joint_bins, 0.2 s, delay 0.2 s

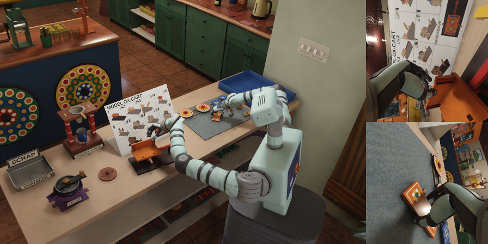R joints 62 93 -80 87 79 -24 13, 542 -547 821, 9 -33 -94, 96 27 0, 30, tips 13 10 104, 13 68 106, 5 37 62. L joints 91 18 -61 60 52 -86 49, 706 3 948, 34 47 -82, -87 49 -9, 18, tips 12 -24 105, 17 -55 105, 3 -54 105. Torso joints 192. Base. Camera -68 1143 2088, 36 -71 -60, -88 -48 4

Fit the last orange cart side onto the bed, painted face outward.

131 132 129 131 134 124 125 44 128 130 127 128 127 128 128 128 127 128 128 128 128 128 128 128 58 128 128 128 128 128 128 128 128 128 128 128 128 128
